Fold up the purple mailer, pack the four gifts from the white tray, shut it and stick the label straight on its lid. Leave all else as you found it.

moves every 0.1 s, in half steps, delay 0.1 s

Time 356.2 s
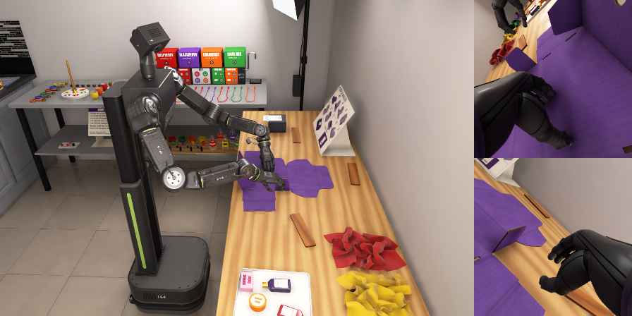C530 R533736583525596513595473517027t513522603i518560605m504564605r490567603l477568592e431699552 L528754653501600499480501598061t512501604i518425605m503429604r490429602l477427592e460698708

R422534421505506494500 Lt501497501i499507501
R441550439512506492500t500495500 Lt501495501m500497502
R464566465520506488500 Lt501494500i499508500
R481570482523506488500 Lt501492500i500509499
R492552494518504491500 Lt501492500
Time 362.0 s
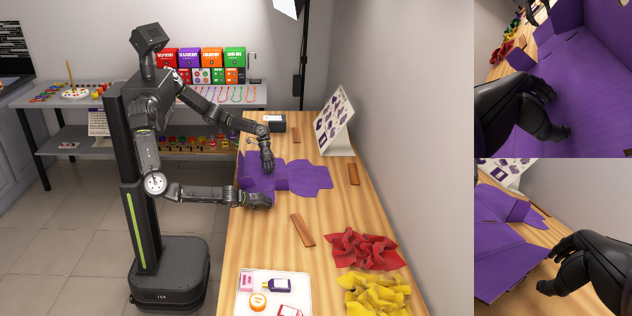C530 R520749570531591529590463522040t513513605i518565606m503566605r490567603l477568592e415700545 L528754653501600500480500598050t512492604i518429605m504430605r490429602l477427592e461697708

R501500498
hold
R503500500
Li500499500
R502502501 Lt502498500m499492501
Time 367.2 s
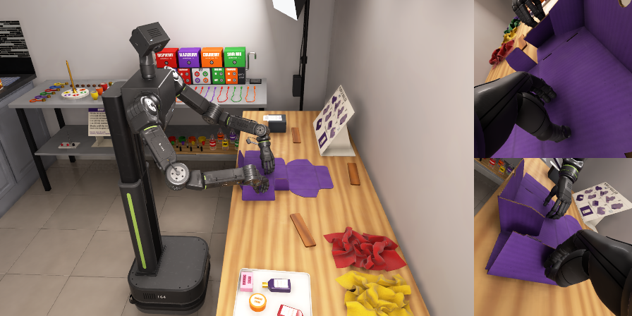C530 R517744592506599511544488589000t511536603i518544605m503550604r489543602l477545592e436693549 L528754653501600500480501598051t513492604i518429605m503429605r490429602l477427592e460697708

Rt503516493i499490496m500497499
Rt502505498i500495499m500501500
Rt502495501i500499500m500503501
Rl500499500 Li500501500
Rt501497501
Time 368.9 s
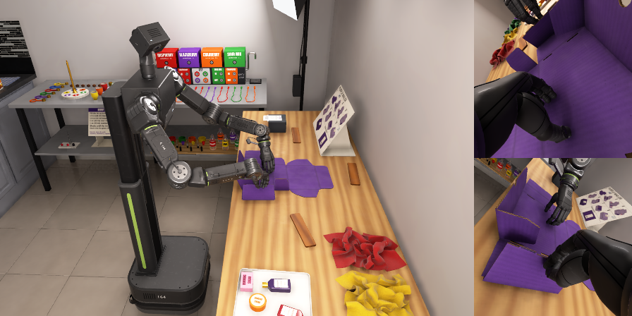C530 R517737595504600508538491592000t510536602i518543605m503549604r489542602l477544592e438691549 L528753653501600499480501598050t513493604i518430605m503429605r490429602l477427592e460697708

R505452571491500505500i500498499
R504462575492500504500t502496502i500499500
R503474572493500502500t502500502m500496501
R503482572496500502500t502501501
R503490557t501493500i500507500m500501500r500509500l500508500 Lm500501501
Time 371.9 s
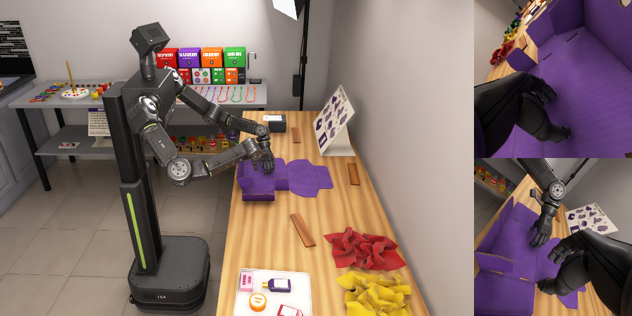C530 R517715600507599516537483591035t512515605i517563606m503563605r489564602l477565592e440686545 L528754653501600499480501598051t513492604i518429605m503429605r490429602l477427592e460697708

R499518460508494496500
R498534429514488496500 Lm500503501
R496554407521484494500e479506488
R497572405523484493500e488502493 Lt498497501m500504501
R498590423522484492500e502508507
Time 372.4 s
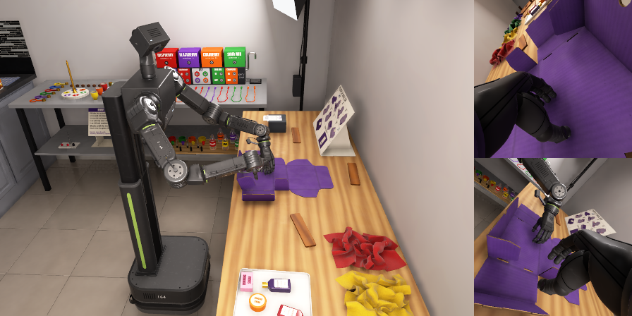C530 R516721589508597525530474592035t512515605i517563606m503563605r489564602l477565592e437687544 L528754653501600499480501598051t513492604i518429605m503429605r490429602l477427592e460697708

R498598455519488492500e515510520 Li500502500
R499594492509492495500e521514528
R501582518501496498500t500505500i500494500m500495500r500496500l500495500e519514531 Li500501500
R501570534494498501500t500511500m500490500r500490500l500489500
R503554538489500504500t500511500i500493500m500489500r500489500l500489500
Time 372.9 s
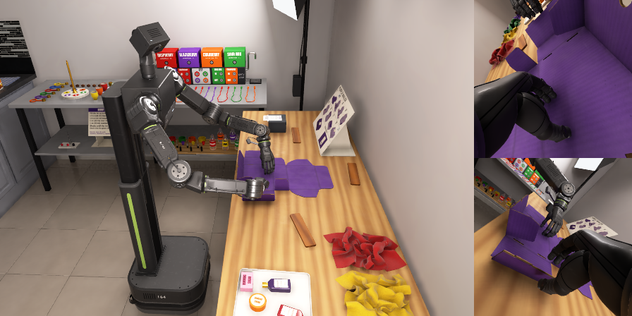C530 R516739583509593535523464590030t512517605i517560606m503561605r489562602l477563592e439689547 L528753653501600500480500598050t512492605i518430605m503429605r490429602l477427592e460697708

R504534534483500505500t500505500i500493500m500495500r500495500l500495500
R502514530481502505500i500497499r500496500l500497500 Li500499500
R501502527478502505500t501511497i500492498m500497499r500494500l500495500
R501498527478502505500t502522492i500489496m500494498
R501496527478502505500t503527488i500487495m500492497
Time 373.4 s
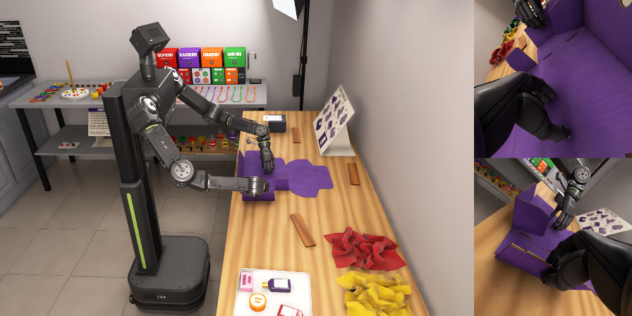C530 R517745589506597524525476594011t513528604i517551605m503552605r489551602l476552592e440691550 L528753653501600500480500598050t512492605i518430605m503429605r490429602l477427592e460697708

R503496525481502505500t500495501i500503501m500501500r500503500l500502500 Lt499496499
R502498520487502503500t500493502i500508503r501503500
Rt500492503i500509504m500504502
R501500506t500494502i500503501
Rt500499500i500496500m500497500r500495500l500495500
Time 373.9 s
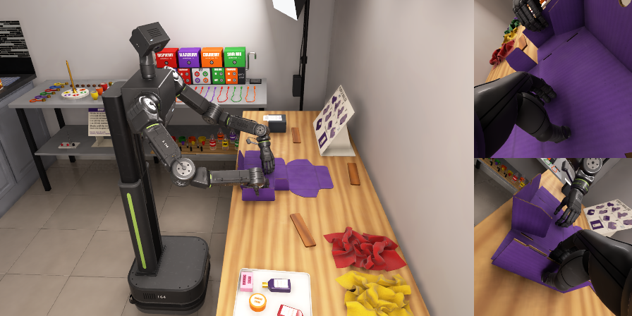C530 R517745592504599514526486596014t512525605i517552606m503552605r490553602l477554592e441689550 L528754653501600499480501598050t513492604i518429605m503429605r490429602l477427592e460697708

Rt501502499i500493499m500495500
Rm500495500r500494500l500494500
Ri500495500m500495500r500494500l500494500
Ri500496500m500495500r500495500l500495500 Lt499496501
Rt500501500i500496500m500495500r500496500l500498500 Lm501504501
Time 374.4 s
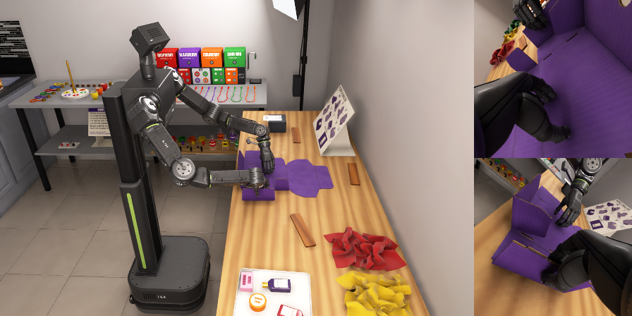C530 R517745592504599514526486596008t512525605i518546605m503546605r490545603l476547592e441689550 L528754653501600499480501598050t513492604i518429605m503429605r490429602l477427592e460697708

Rt501513497i500496498m500498499r500496500l501498499
Rt503526490i499490495m500496497l501498499
Rt505537481i499485491m501494495r501494497
Ri499488493
Rt506534482i499489494m501494497r501492496
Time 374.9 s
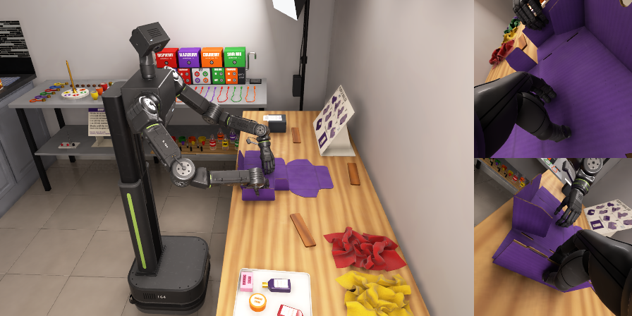C530 R517745592504599514525486596000t511528604i517537602m504541603r489544603l476547592e441689550 L528753653501600500480500598050t513492605i518429605m504429605r490429602l477427592e460697708

Rr501493497l501496499
Lm500503500
Rt506534482
Ri499490494
hold
R502498504 Lt499495499
R502492507499502502500
R503482513497502500500 Li500501500
R503470518496504502500
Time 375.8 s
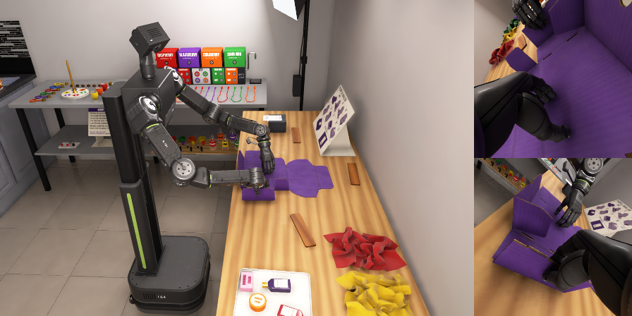C530 R517745592503599513525486596000t511528604i516537602m505541603r489543603l476547592e441689550 L528754653501600500480500598050t512492604i518429605m503429605r490429602l477427592e460697708

R504462524494506501500l501495498
R504456534493508502500t507534481
R505450545490508502500 Lt499495500
R506446559489510504500
R506444572489514504500i500491495m499496498 Lm501504501
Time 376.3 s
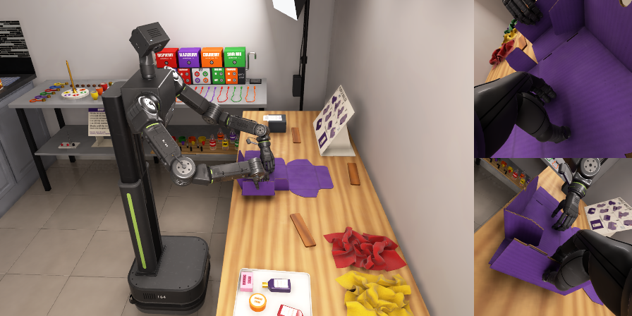C530 R517738596503600508528492596000t511527604i516537602m505540603r489544603l477548592e442687548 L528754653501600499480501598051t512492604i517429605m503429605r490429602l477427592e460697708

R509452582489516504500t508536481e530484514
R508462586492516504500i500493496l500494498
R508476586i500494497m500498499r501494497l499494498 Lt500495501
R507486580500510500500t508533485i500495498r501495498l500496499 Lm501502501
R504496549503508500500t503515496i500498499m500499500r500498499l499497500
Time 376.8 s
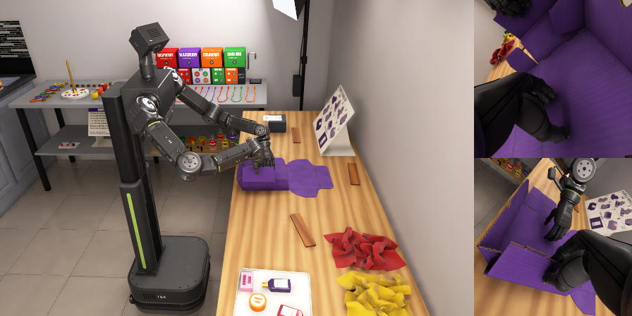C530 R517727610500600499534501594000t510525604i516535601m503539603r489543603l478549592e449683551 L528754653501600499480501598050t512492604i517430605m503430605r490429602l477427592e460697708

R501500511506508499500t500499500i500500499m500500499r500499500l500499500
R499500479508506499500t500498500i500501499m500501499r500500499l499500500 Lt501496500
R499500463510504498500t501499500i500502500m500502500r500501500l500502500 Lm500502501
R498494455511502496500t501500500i500503501m500503501r500503500l501502500
R496490451511502496500t501499499i500506501m500506501r500505500l500504499 Lt501496500i500499500
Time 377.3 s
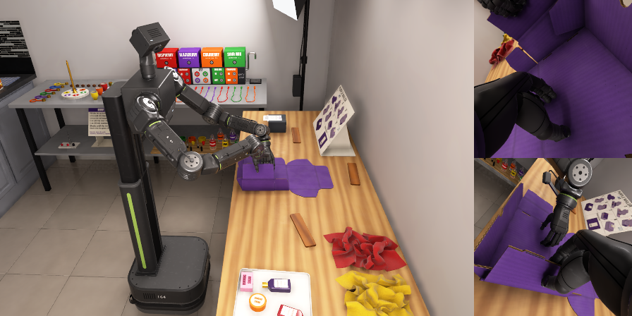C530 R518726613501600501537499593005t509521605i516536601m504541603r489544603l478551593e448684551 L528754653501600500480500598049t512492605i518430605m504430605r490429602l477427592e460697708

R496480445512502494500t502495499i500516503m500514501r500513500l500509499
R496472445515500494500t503490499i501522503m500516501r499520501l499514499 Lm499501501
R497454453515500494500t502492500i501519503m500516501r500514499l499511500
R498438468515500494500t501496500i501512501m500510501r500508499
R499446482512500494500t501501501 Lm500500501
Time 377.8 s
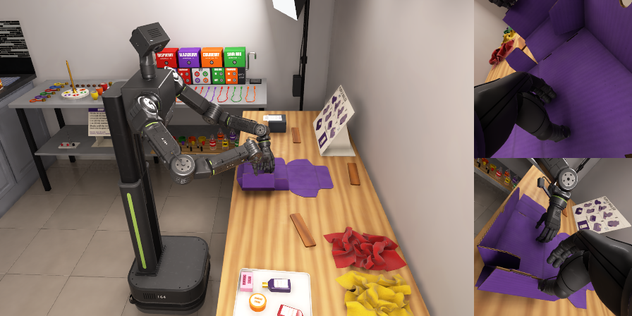C530 R517722602505599511537488592031t512513604i517557605m503557604r489562604l478564592e442683544 L528754653501600500480500598049t512492605i518429605m504430605r490429602l477427592e460697708

Rt500503500i500503500 Lt502496500
hold
Rt500502500m500501500l500499500 Lt502497500
Lm499500501
Lt502497500
R498500509t500495500i500505500m500505500r500505500l500505500 L496508505m499499501
R497500526499502502500t500490500i500511500m500510500r500510500l500511499 L496488505t503497500
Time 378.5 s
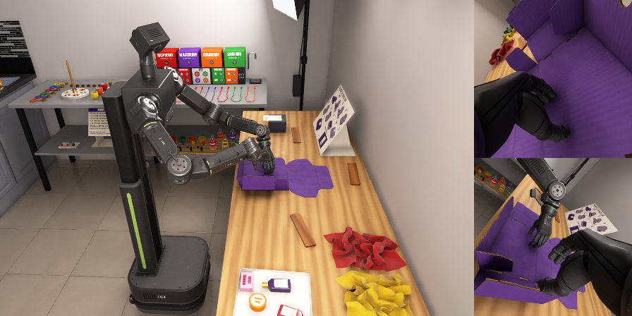C530 R517715600507598516537482591035t512515604i517563605m503563605r489564602l477565592e440681542 L528754653501600500480500598049t512492604i518429605m504430605r490429602l477427592e460697708

R495502547499504502500t500485500i500516500m500515500r500515500l500514498 L494462511500496500500i500501500
R493502569496506502500t500482500i500518500m500518500r500516499l500514496 L491436521497488500500t501500500
R489502581496506502500t500486500i500510501r500513499l500510496 L484416536496476499500t499502500
R486506587496506502500i500507500m500508500e526508531 L476404552494466498500t498503500m501500499
R488516585494504501500 L471400564493458497500
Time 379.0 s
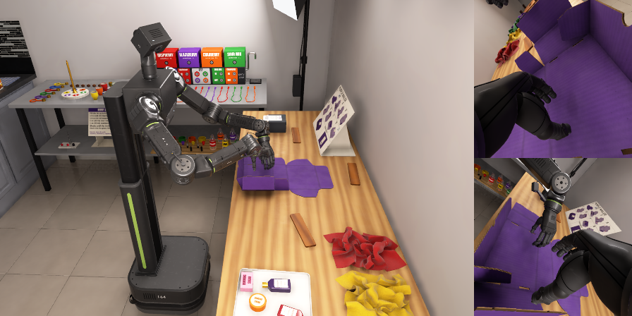C530 R517716607506599515539484590070t512498605i517582606m503581605r489580602l477581589e443682544 L528747655500600499477501597047t514489604i517430605m503429606r490429602l477427592e458699714

R493532579493502502500 L466406568493454497500
R496548569492496504500 L457424566493452497500t500504500i500496500m500496500r500496500l500499500
R497562554490492502500 L442448561493452497500t500504500l500498500
R497572542489488504500 L428474555493452497500i500496500
R498578534487486503500 L414498549494452495500l500498500
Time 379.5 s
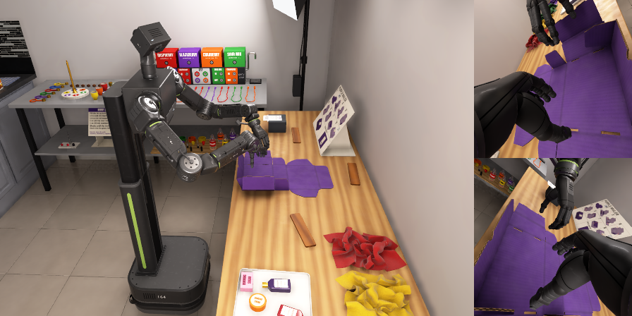C530 R515723625504599509540490591080t512493604i517586605m503585605r489585602l477585587e448686553 L520728668505600495446507584054t513494604i517427605m504427605r490426602l477426592e446701732

R499580530489486504500 L405514544495452493500
R500582526489488504500 L401522543495452493500
R499582520490490502500 L399524542493452492500l500498499
R499580514 L401524543495452493500
R497574507497496500500 L399524542495452493500
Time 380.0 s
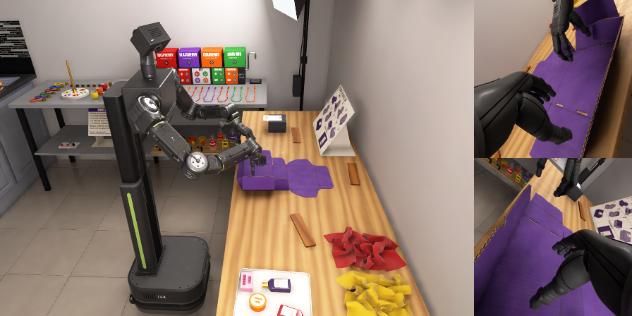C530 R515740631500600502532498595080t512493604i517586605m503585605r489585602l477585587e451690563 L502730678511599493421513560057t513496604i517426605m503425605r490425602l477425592e422706742

R497560503 L399526542495452493500
R497548500 L409534539495454493500
R498534499 L427550536498458493500
R498526499 L456568529498466496500
R498522499 L492582517500478497500
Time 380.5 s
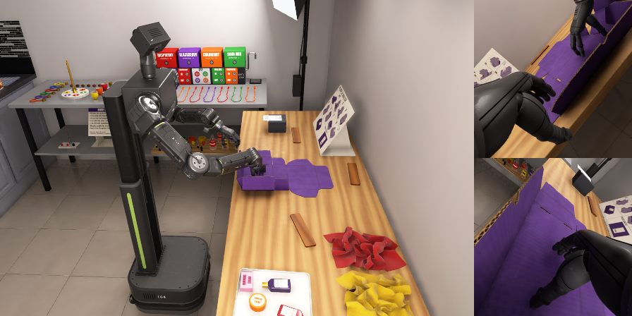C530 R515752632500600500530500595080t512493604i517586605m503585605r489585602l477585587e451694568 L483736686519598494407520530057t513496604i517426605m503425605r490425602l477426592e393707740

R498520499 L515578507
L517554501
hold
hold
R498512499496500502500
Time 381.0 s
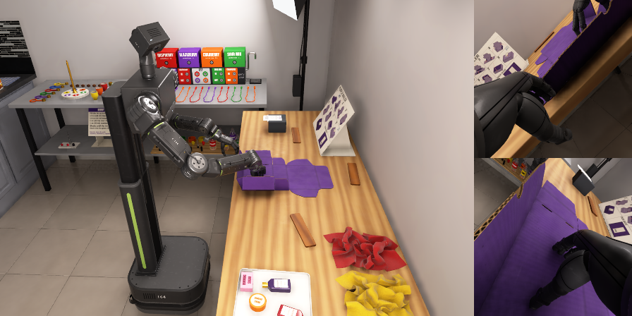C530 R515754632501600502530498595080t512493604i517586605m504585604r489585602l477585587e450695569 L483749688520598495404521521057t513496604i517426605m503425605r490425602l477426592e388710734

Ri501500500
Rm499501502
Rt501501500
Ri500500499
Rm499502502 L503500500
Ri499500500 L506502499
Rt500502501i500501500
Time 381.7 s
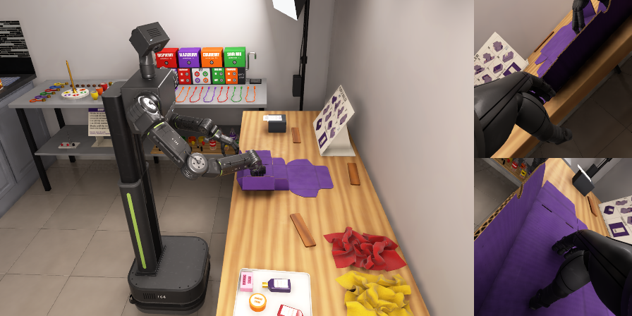C530 R515754632501600502530498595080t513492604i518585605m504585605r489585602l477585587e450695569 L483749688521598495404521521057t513496604i517426605m503425605r490425602l477426592e388710734

R498514499
hold
L502500501
Rm499503501
hold
Rm498503501 L517494501
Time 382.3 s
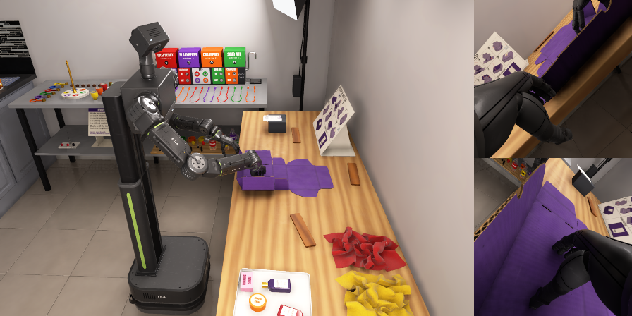C530 R515754632501600502530498595080t513493604i518586605m504585605r489585602l477585587e450695569 L484750688520598495404521521057t513496604i517426605m503425605r490425602l477426592e388710734

L540486499
L557482497
L563480492
L562482481
L556482468
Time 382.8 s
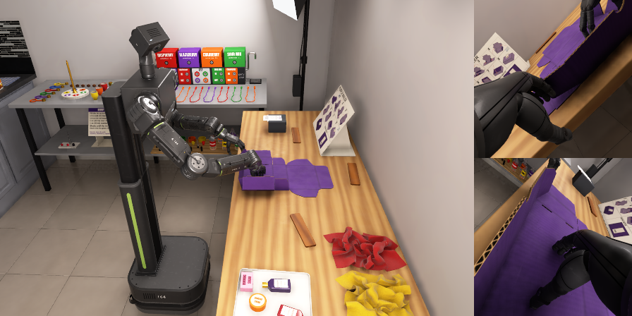C530 R515754632501600502530498595080t512493604i518586605m503585605r489585602l477585587e450695569 L492747688520598495404521521057t513496604i517426605m503426605r490425602l477426592e396712733

R498514499t501501500 L545482457
L534482448
L525490443
Rm498504501 L521498440t500499500i501501500m500501500r500501500l500499500
L520508444t500493500i501506500m500507500r500507500l500505500
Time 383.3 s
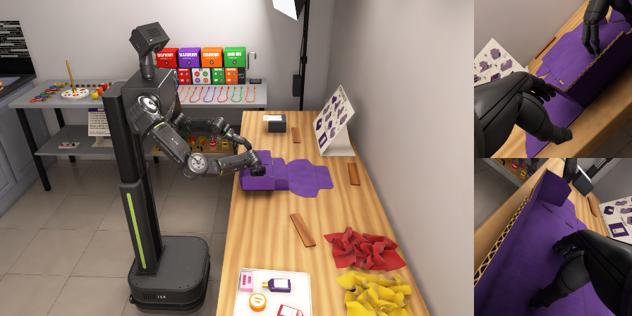C530 R515754632501600502530498596080t513493604i518586605m503585605r489585602l477585587e450695569 L500744678520598496404521521057t513496604i517426605m503425605r490425602l477426592e406716726

Rt501502500 L520512447500498500500t500488500i500512500m500512500r500512500l499510500
L515512456t500488500i500512500m500512500r500512500
L508506465500496503500t500489500i500512500m500512500r500512500l499509499
L501502473500494503500t500497500i500505500m500505500r500505500l500503500
Rt501503500 L499498476500494503500t501502500i500505500m500505500r500505500l500504500e509504479
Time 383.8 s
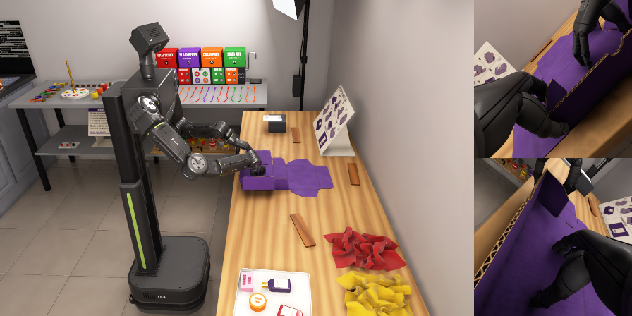C530 R515754631501600502530498596080t513493604i518586605m503586605r489585602l477585587e450695569 L503746669520598496404520519033t512486605i517440606m503440605r490440602l476438592e410719716

L498496477500494503500t501496499i500502499m500500499r500504500l500505500e511502486
Rt501504501m499503502 L496496476500494503500t501488498i500504499m500501499e515502491
L496496476500492503500t501486498e513500490
L496496476500492503500t501489498e514500489
L499496479500490503500t502491498i500503499m500501500e516500487
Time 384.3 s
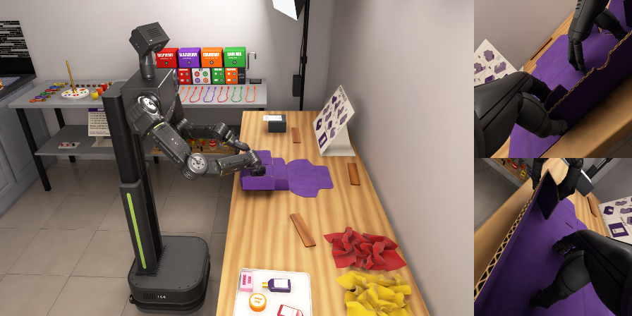C530 R515754631501600502530498596078t513495604i518586605m503586606r489585602l477585587e450695568 L502745664518598497403518515026t512482604i517444605m503442605r490445602l476443592e412719713

L502496481500488503500t502492498i500504499e516500487
Rm498503500 L504498485500486503500t502492498i500505498m500502499e514502483
L504498488500486503500t501491498i500505499
L505500491500490503500i500503499
Lt502489497i500506499m500505500r500505500l501504500
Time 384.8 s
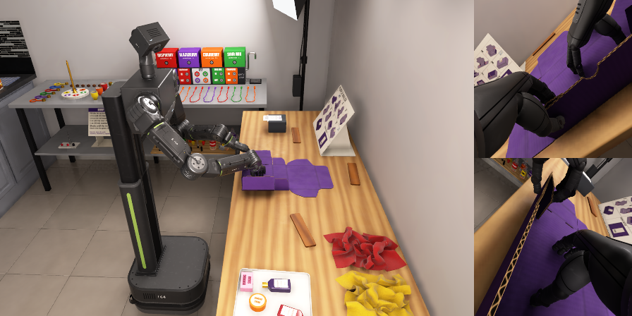C530 R515754631501600502530498595078t513495604i518586605m503586605r489585602l477585587e450695569 L502744660516599499401516506017t512476603i517449603m503444604r490445602l476443592e415719709

Li500506499m500505500l501505500
Lt503490498i500506499m500505500r500505500l500505500
Lt502490498m500504500r500504500l500504500
Li500503500l500503500
L503498503t501496499i500501500m500501500r500501500l501500500
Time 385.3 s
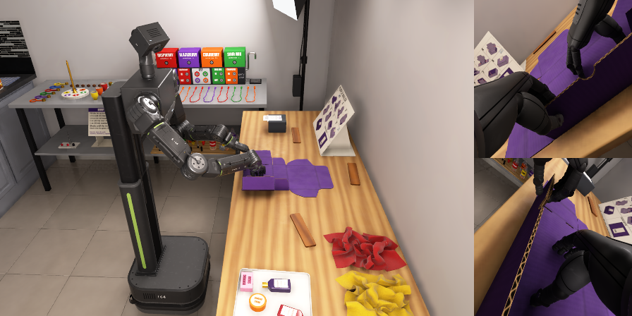C530 R515754631501600502530498596078t513495604i518586605m503586605r489585602l477585587e450695569 L502744660516599500401516504008t511472603i517453603m504450604r490451602l477449592e415720708

Rm499503501 L505498504498504499500t500501500i500500499m500498500r500498500l500498500
L507496508500508497500t500502499i500499499m500496500r500496500l500496500
L507496511500510497500t500502500i500498500m500496500r500496500l500496500
L507494511500510497500t500501499i500497500m500496500r500496500l500496500
Rm499502501 L507492511498508499500t500502499i500496500m500495500r500495500l500495500
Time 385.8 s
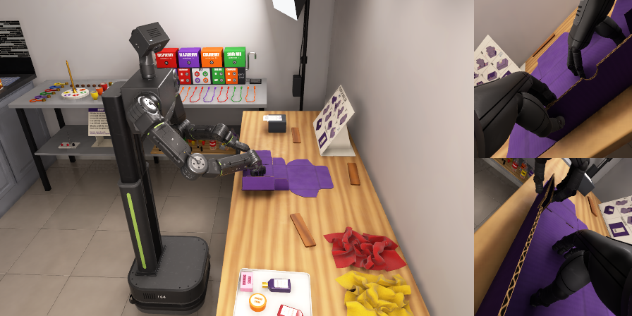C530 R515754631501600502530498595078t513495604i518586605m503586605r489585602l477585587e450695569 L503744660517599499402517508015t512477603i517451603m503447604r490448602l477446592e416719710

L508478512500508500500t500510500i500485501m500488501r500487500l500488500
L509462515t501517501i500477501m500485501r500483500l500486500
Rt500502500 L510444516t501517501i500476500l501488500
L512434517t501514500i500490500
L524438530498504499500t501508500i500500501m500497501l500496500
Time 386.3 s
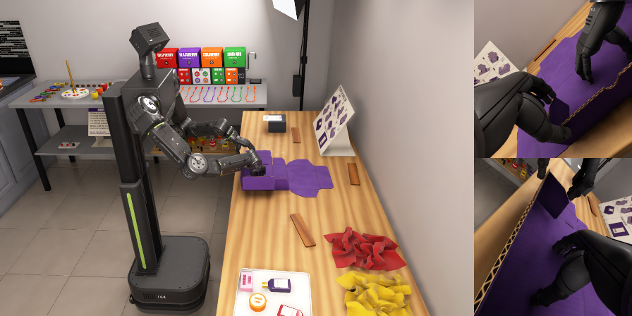C530 R515754631501600502530498595078t513495604i518586605m503586605r489585602l477585587e450695569 L505737663517599498402517512054t513495604i517426604m503432605r489431602l477431592e418718713

L543452548500506497500t500502500
L567472567500510497500t500494501l499498500
L584490581500514497500t500492501
L601506579500514497500
Rt499502500m499501500 L613516571498512499500
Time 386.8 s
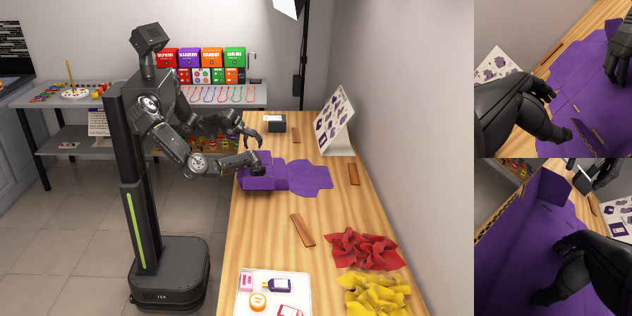C530 R515754631501600502530498595078t513496604i518586605m504586605r489585602l477585587e450695569 L516730674518598497403518519053t513495605i517429606m503429606r490429602l477427592e426715720

L621526557498510499500
L624532547498510499500
L625538539501510498500
Rm498501501 L623540535501508498500
Rm498501502 L607548530501506498500
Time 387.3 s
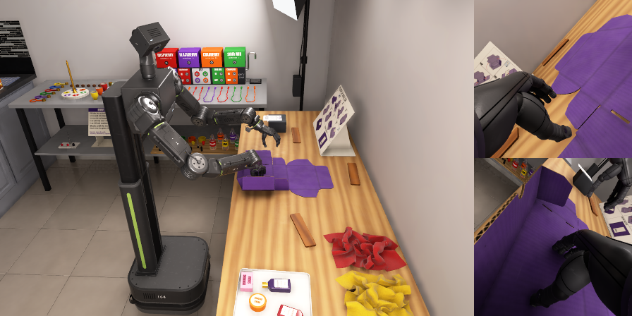C530 R515754631501600501530499595078t513495604i518586605m504586604r489585602l477585587e450695569 L539735684518598495405519526051t513493605i517429606m503429606r489429602l477427592e442707724

L583558521498504499500
L550570512
L524576502501502498500
L508562499
hold
